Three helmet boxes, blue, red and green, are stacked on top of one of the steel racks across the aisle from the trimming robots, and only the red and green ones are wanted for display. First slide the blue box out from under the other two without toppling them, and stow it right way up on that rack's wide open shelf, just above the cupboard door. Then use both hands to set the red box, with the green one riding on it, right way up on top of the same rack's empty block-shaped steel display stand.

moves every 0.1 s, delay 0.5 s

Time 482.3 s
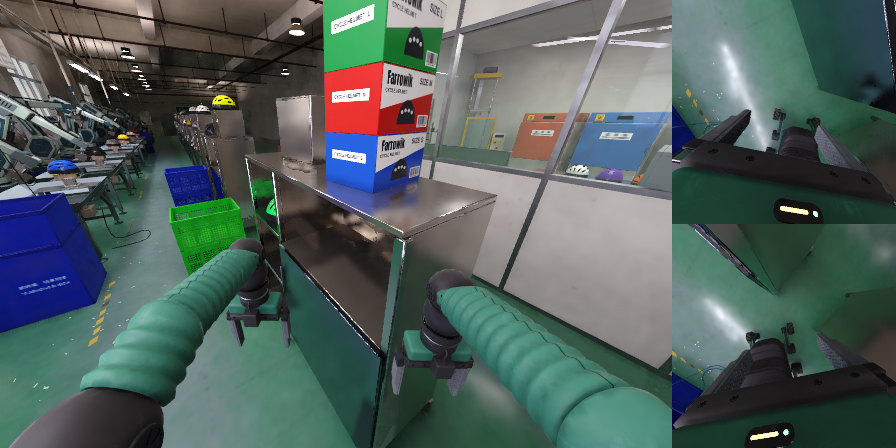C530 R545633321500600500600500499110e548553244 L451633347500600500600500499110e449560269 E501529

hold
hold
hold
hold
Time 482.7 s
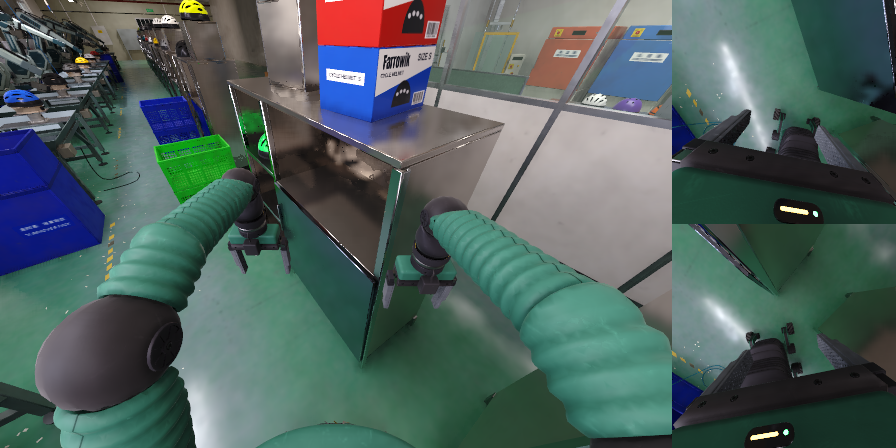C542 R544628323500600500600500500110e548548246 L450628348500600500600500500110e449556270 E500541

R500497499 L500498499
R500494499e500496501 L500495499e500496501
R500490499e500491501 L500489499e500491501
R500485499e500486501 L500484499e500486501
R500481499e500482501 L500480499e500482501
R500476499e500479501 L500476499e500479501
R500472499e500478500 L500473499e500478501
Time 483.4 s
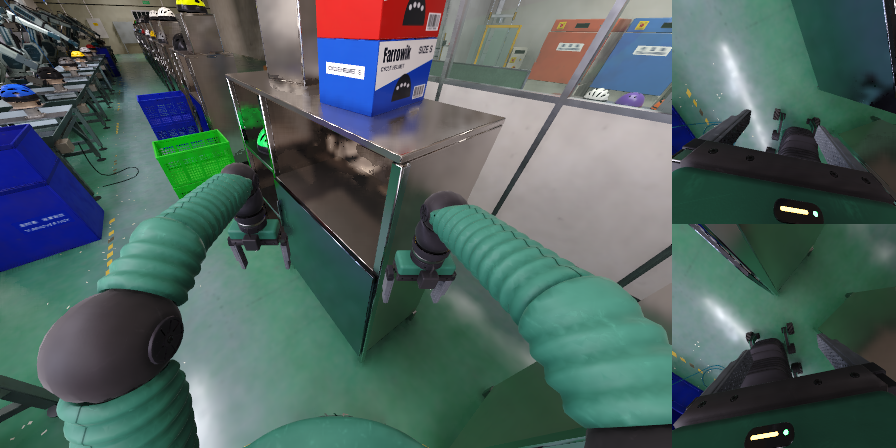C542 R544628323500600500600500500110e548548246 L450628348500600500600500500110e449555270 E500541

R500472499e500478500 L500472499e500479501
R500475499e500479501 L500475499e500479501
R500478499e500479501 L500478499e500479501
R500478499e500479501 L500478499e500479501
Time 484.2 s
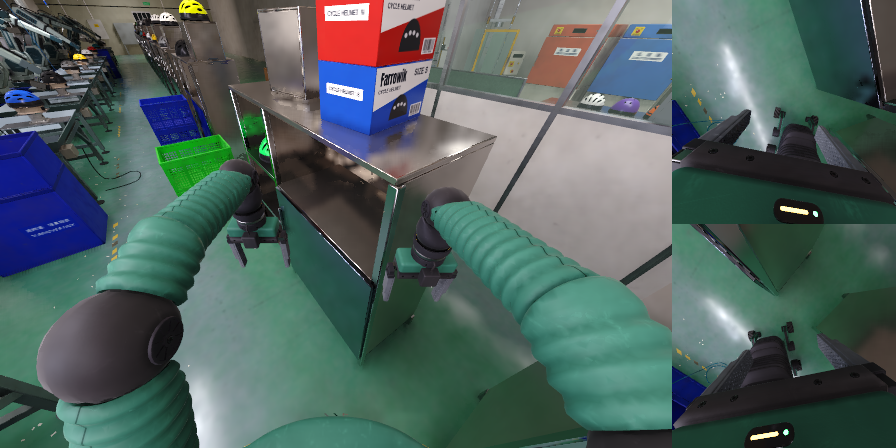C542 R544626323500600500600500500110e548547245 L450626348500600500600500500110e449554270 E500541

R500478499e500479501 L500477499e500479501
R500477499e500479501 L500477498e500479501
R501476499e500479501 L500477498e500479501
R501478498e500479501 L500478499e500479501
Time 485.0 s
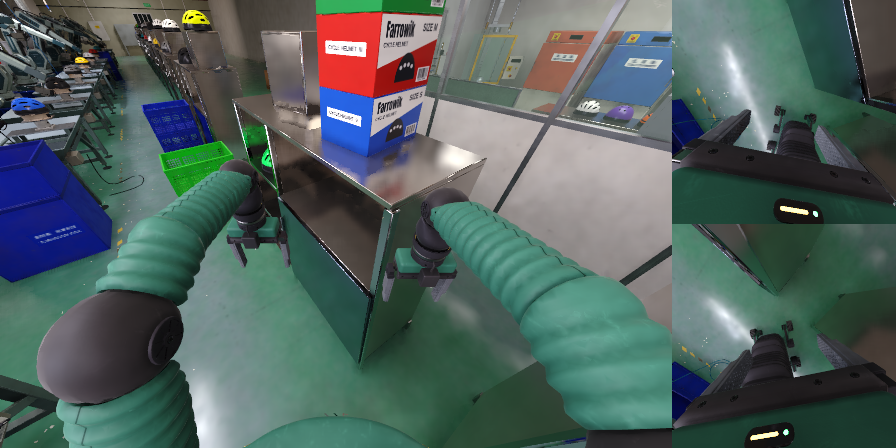C542 R544626323500600500600500500110e548547245 L450627348500600500600500500110e449554269 E500541

R500478499e500479501 L500478499e500479501
R500478499e500479501 L500478499e500479501
R500479499e500479501 L500478499e500479501
R500482499e500479502 L500481499e500479501
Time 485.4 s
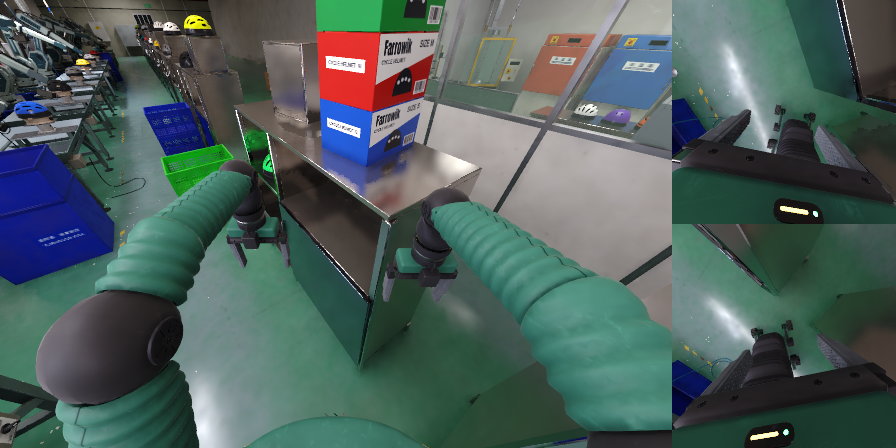C542 R544627323500600500600500500110e548547245 L449627348500600500600500500110e449554270 E500541

R500486499e500482502 L500486498e500482501
R500491498e500489501 L500491498e500489501
R500495499
R500497499
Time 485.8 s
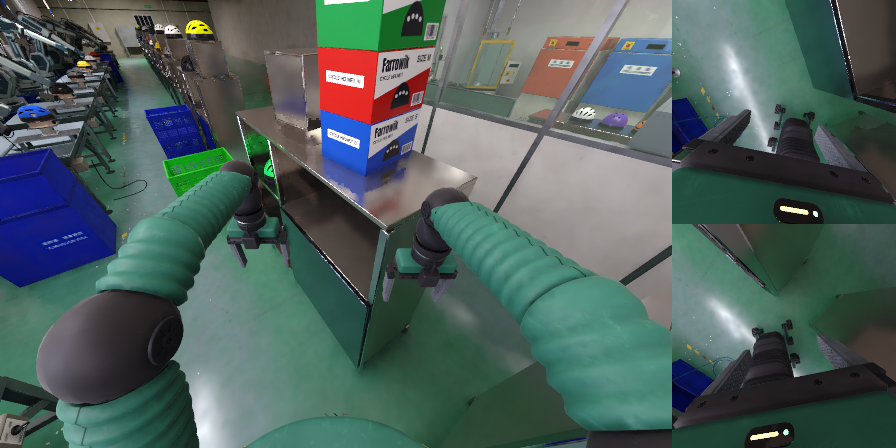C542 R544627323500600500600500500110e548547245 L449627348500600500600500500110e449554270 E500541

hold
hold
L500497499
R500495499e500497501 L500495499e500498501
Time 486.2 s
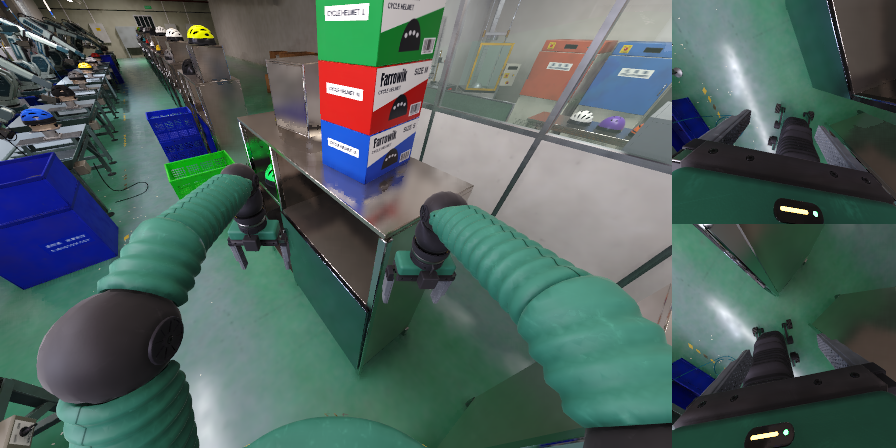C542 R544629323500600500600500500110e548548246 L449629348500600500600500500110e449556270 E500541

R500490499e500492501 L500491499e500493501
R500485499e500487501 L500485499e500487501
R500481498e500482501 L500481498e500482501
R500477498e500479501 L500477498e500480501
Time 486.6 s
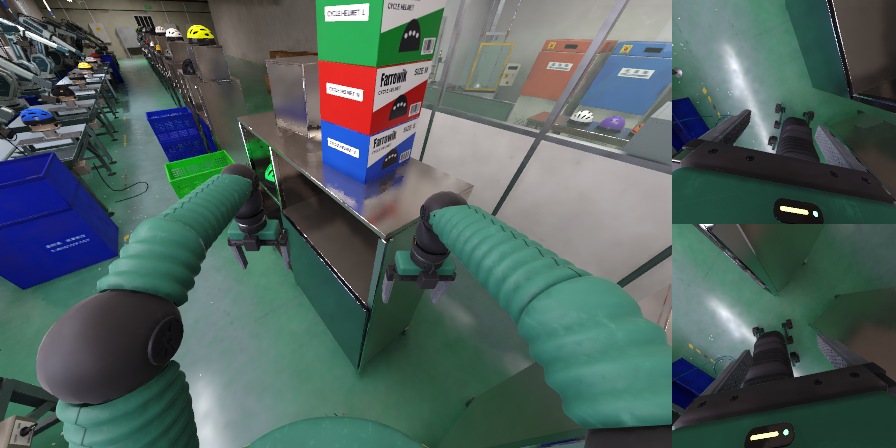C542 R544628323500600500600500500110e548548245 L449628348500600500600500500110e449556270 E500541

R500473499e500479501 L500473499e500479501
R500472499e500479501 L500472499e500480501
R500475499e500479501 L500475499e500480501
R500478499e500479501 L500477499e500480501
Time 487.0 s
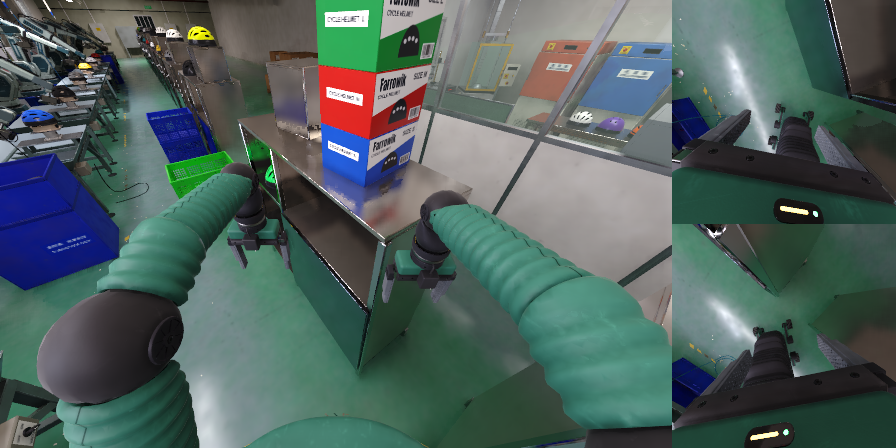C542 R544628323500600500600500500110e548548245 L449628348500600500600500500110e449556269 E500541

R500478499e500479501 L500478499e500480501
R500478498e500479501 L500477499e500480501
R500478498e500479501 L500478498e500480501
R500478499e500479501 L500478498e500480501
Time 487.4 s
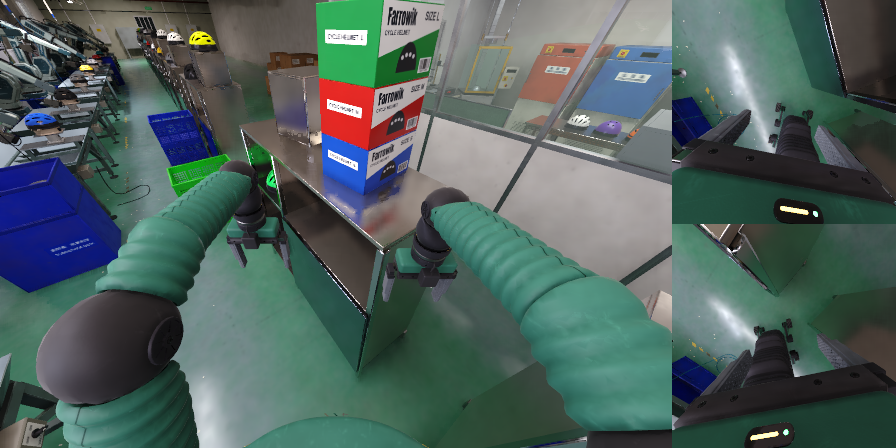C542 R544626323500600500600500500110e548548245 L449627348500600500600500500110e449556269 E500541

R500478499e500479502 L500478499e500480501
R501478499e500479501 L500477499e500480501
R501479499e500479501 L500479499e500480501
R500478499e500479501 L500478499e500480501
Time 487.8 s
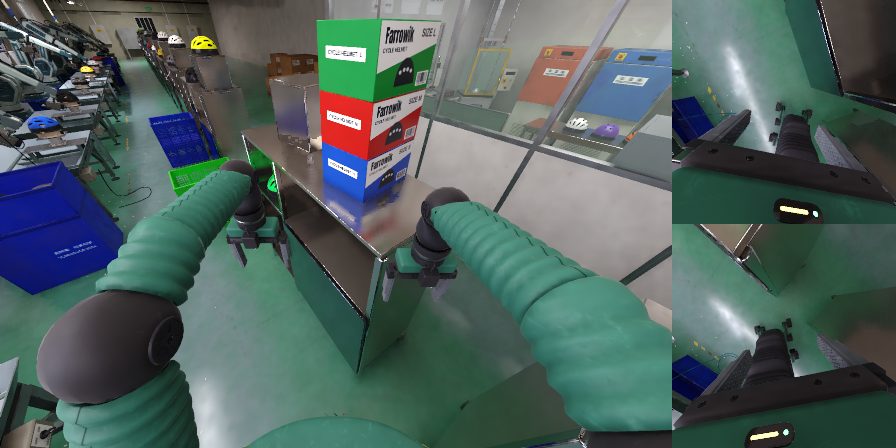C542 R544626323500600500600500500110e548548245 L449626348500600500600500500110e449556269 E500541

R500477498e500479501 L500477498e500480501
R500478498e500479501 L500478498e500480501
R500478498e500479501 L500478498e500480501
R500478499e500479502 L500478499e500480501
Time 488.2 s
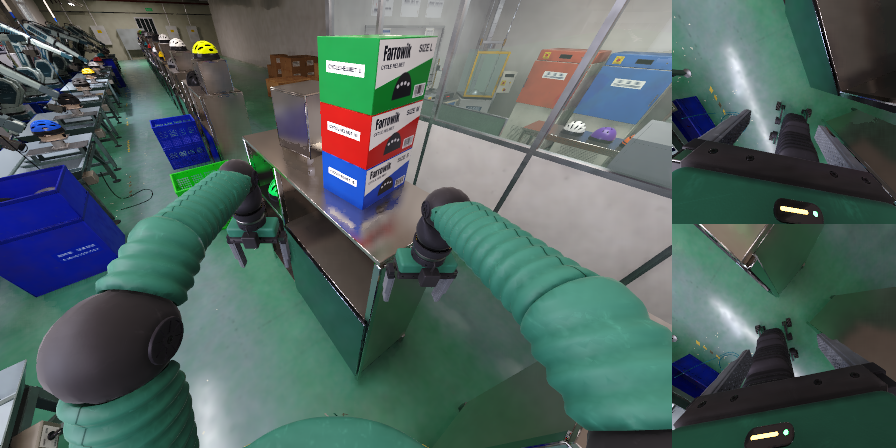C542 R544627323500600500600500500110e548548245 L449627348500600500600500500110e449556269 E500541

R500478499e500479502 L500477499e500480501
R500478499e500479502 L501478499e500480501
R500478499e500479501 L501478499e500480501
R500478498e500479501 L500478498e500480501
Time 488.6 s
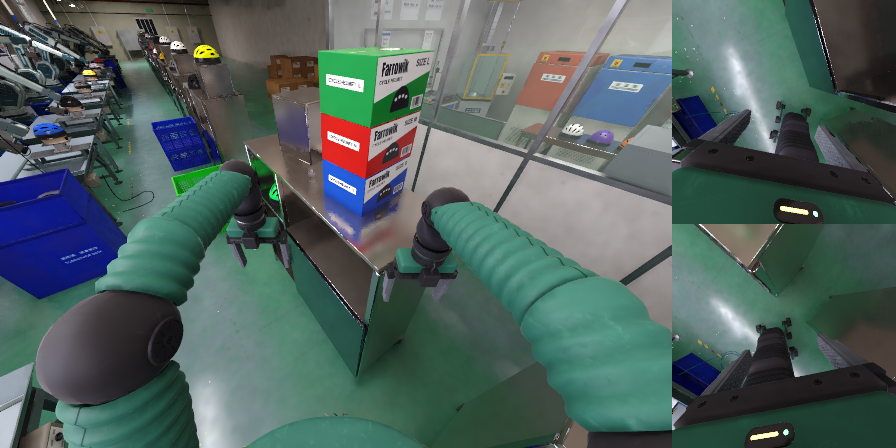C542 R544627323500600500600500500110e548548245 L449627348500600500600500500110e449555269 E500541

R500480498e500479501 L500479498e500480501
R500483498e501479502 L500483498e500480501
R500488499e501484502 L500488499e500484502
R501493499e500492502 L500493499e500492502
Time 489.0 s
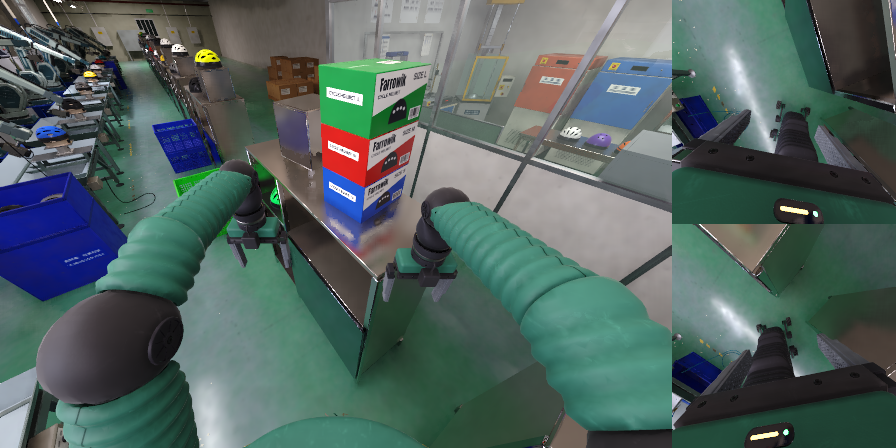C542 R544627323500600500600500500110e548548245 L450627348500600500600500500110e449556269 E500541

hold
hold
hold
hold
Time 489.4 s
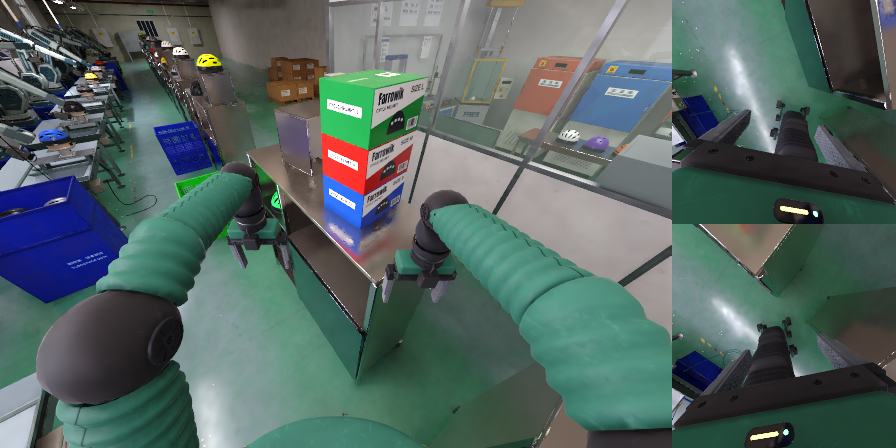C542 R544628323500600500600500500110e548548246 L450628348500600500600500500110e449556270 E500541

B500501499
B502507492
B504518479
R496498500 B506529466
B509539454
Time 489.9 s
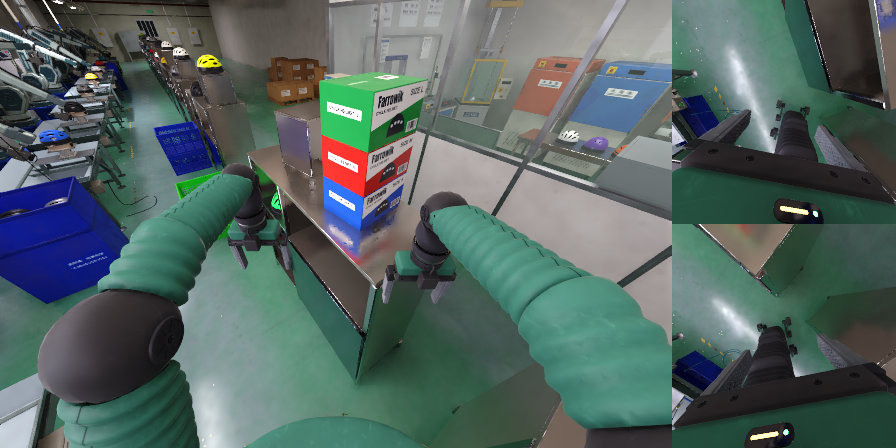C542 R544629323500600500600500500110e548548245 L450628348500600500600500500110e449556269 E500541

B512548444
B514554436
B516558431
B517559429
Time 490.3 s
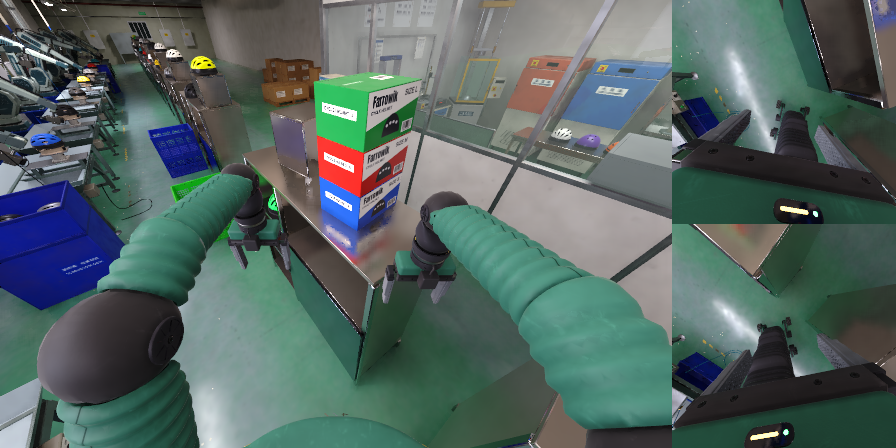C542 R543629323499600500600501500110e542548246 L448628348499600500600501500110e444556271 E500541

B516559429
B515556432
B514551438
B512544447
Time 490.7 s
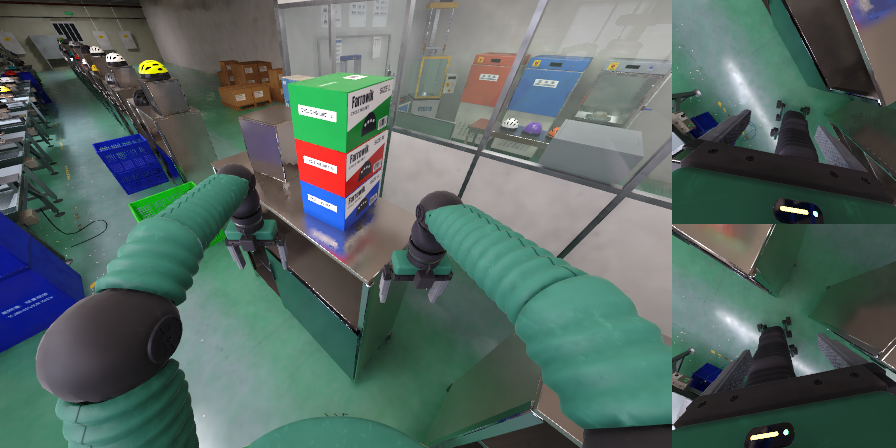C542 R542628323500600500600500500110e543548246 L447628348500600500600500500110e444556273 E500541

B509536457
B506525469
B503514483
hold
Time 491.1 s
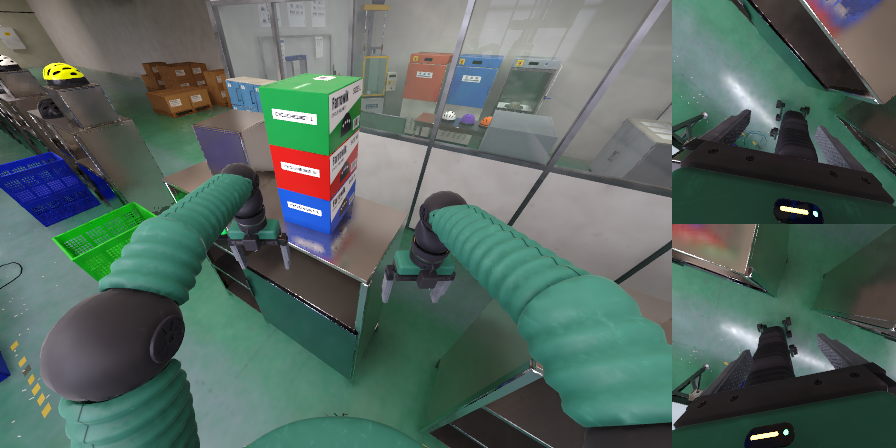C542 R544628323500600500600500500110e548548245 L450629348500600500600500500110e449556272 E500541

hold
hold
hold
hold
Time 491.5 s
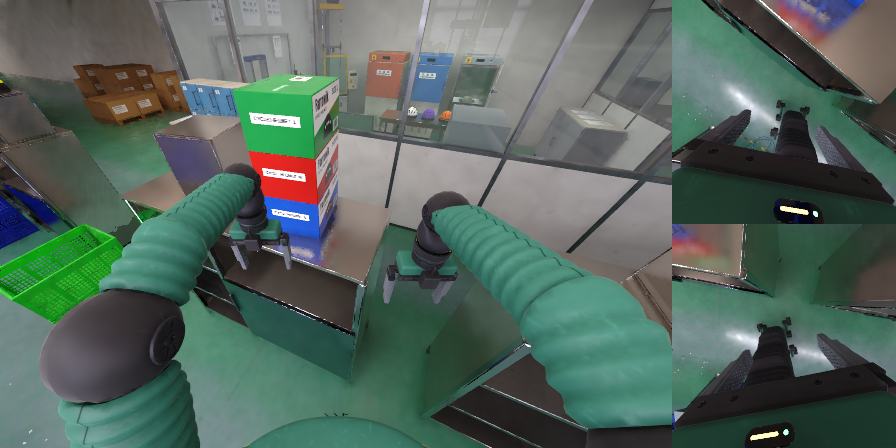C542 R546628323500600500600500500110e551548245 L452629348500600500600500500110e453556269 E500541

hold
hold
hold
hold
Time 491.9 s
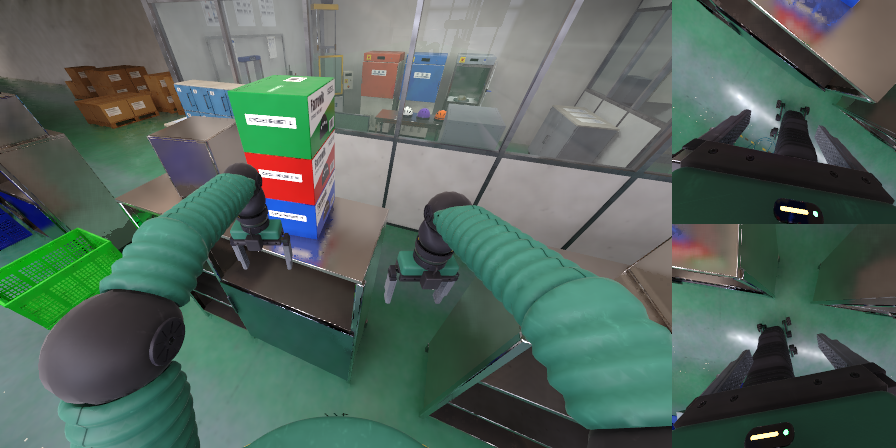C542 R545628323500600500600500500110e548548245 L451628348500600500600500500110e449556270 E500541

hold
R499509521505496499500 L495497505507499501492
R496519544510492498500 L488497512514497501484
R493522553513491498500 L484497516517497501500
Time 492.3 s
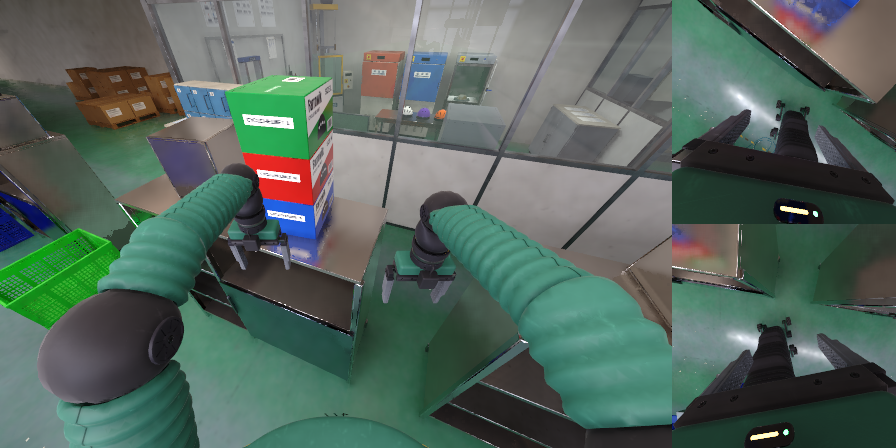C542 R544628323500600500600500500110e548548245 L450628348500600500600500500110e449556269 E500541

R491520552515491498500 L483498518518497502491
R491514548517490497500 L482499520518497502500
R492508542518490497500 L482500522517497502491
R492502535519490497500 L482501524517498502500
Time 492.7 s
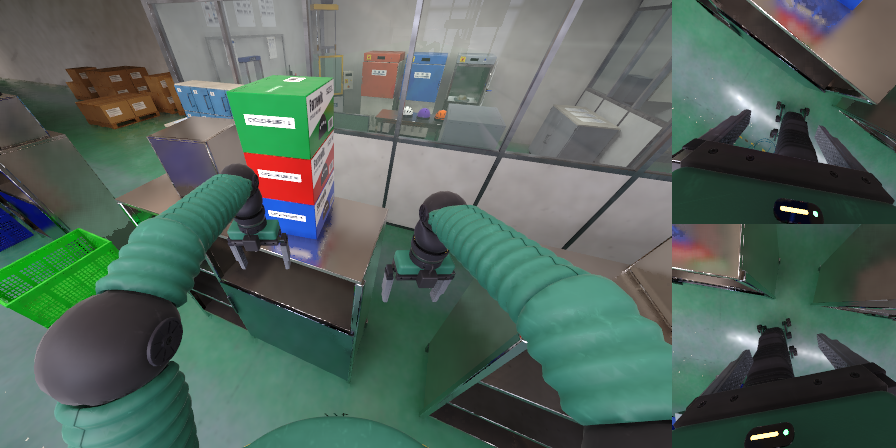C542 R543631329501600504600499504110e547549251 L448628350499600506600501501100e448554266 E500541

R492499531519490497500 L483502525517498502490
R492496529518490497500 L484502524517498503500
R493495528518490497500 L484500523517498503491
R493494525518490498500 L484499522517498503500
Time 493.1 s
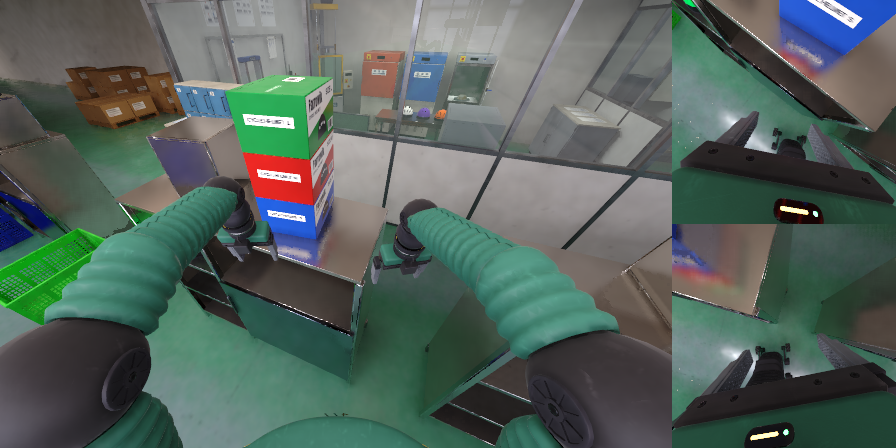C542 R540639350503597525598493517110e547551259 L440628358496595531600502506078e448551259 E500541

R492493522518490498500 L483497520517498504490
R492492520518489497500 L484495516517498504500
R492491517518489498500 L485494513517499504489
R492489514518490498500 L486492511517499504500
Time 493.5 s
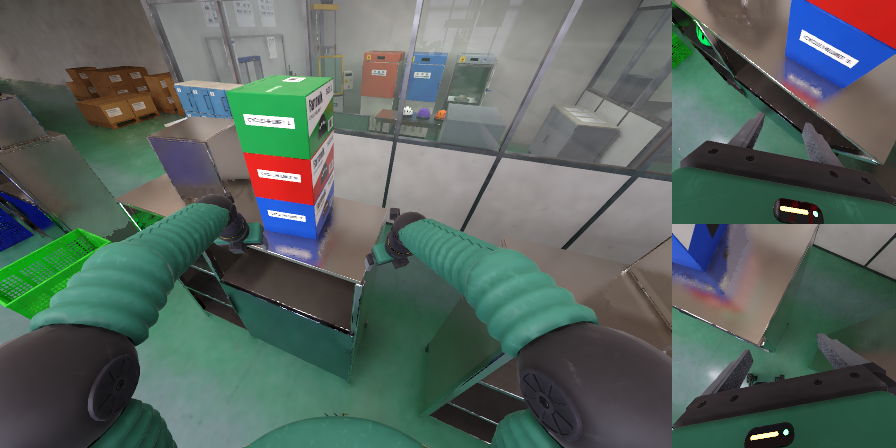C542 R536639365501588548595483528110e547551259 L433630369492585552599504510059e447551258 E500541

R493487511518490498500 L487491509517499504490
R492486507518490499500 L489489506518499504500
R493486504518490499500 L490487502518499504489
R492485501518490499500 L491485498518499505500
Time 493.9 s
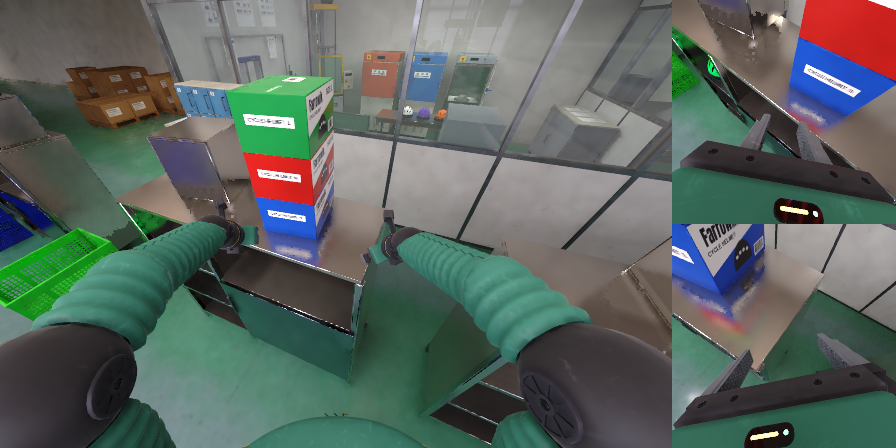C542 R533637374495573568589472537110e547551258 L426629378486570570599506514040e447551258 E500541

R493485499517490500500 L491484496517499505492
R492489504517490501500 L492484494516499504500
R490494510517490501500 L493486494513500502495
R491497512516491502500 L495492500504503497500
